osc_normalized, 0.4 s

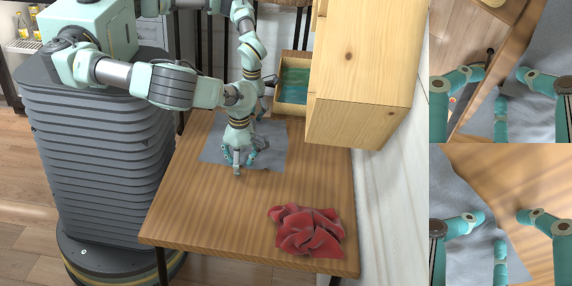R 497 -144 16, 4 0 -100, -86 -50 -4, 45, tips 0 -31 147, 27 16 147, -26 15 147. L 495 127 16, 4 0 -100, 87 -50 4, 45, tips 0 31 146, 27 -15 147, -27 -15 147. Base. Camera 621 -1096 846, -16 77 -62, 98 21 0

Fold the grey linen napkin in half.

[0.002, -0.001, -0.003, -0.005, 0.018, 0.000, 0.37, 0.000, 0.013, -0.006, -0.016, -0.012, -0.006, 0.034, -0.021, -0.017, 0.000, -0.003, -0.001, -0.003, 0.013, 0.000, 0.38, 0.000, -0.013, -0.006, -0.019, 0.013, -0.006, 0.032, 0.022, -0.016, 0.000, 0.000, 0.000]
